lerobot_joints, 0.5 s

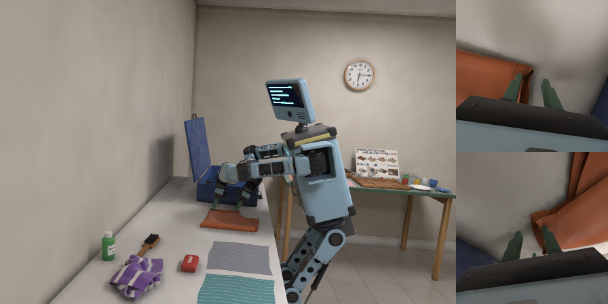R joints 96 31 -112 125 -145 76 -71, 399 -91 32, 44 8 -89, 0 100 8, 40. L joints 96 -9 -101 59 67 -76 75, 534 -83 33, 25 9 -97, 1 -100 -9, 40. Torso joints 461. Base. Camera 354 1761 662, 6 -99 -16, -100 -7 6
{"right_j1.pos": 95.6, "right_j2.pos": 30.7, "right_j3.pos": -112.0, "right_j4.pos": 124.8, "right_j5.pos": -145.0, "right_j6.pos": 76.2, "right_j7.pos": -71.5, "right_grip.pos": 37, "left_j1.pos": 95.7, "left_j2.pos": -9.5, "left_j3.pos": -101.4, "left_j4.pos": 58.9, "left_j5.pos": 66.9, "left_j6.pos": -75.9, "left_j7.pos": 74.7, "left_grip.pos": 37, "t1.pos": 460.8, "forward.pos": 0.0, "left.pos": 0.0, "turn_left.pos": 0.0}

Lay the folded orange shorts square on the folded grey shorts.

{"right_j1.pos": 100.7, "right_j2.pos": 28.1, "right_j3.pos": -108.6, "right_j4.pos": 127.9, "right_j5.pos": -134.6, "right_j6.pos": 84.3, "right_j7.pos": -72.8, "right_grip.pos": 37, "left_j1.pos": 98.8, "left_j2.pos": -4.7, "left_j3.pos": -96.8, "left_j4.pos": 67.3, "left_j5.pos": 68.0, "left_j6.pos": -76.7, "left_j7.pos": 76.8, "left_grip.pos": 37, "t1.pos": 460.8, "forward.pos": -0.1, "left.pos": 0.1, "turn_left.pos": 0.0}
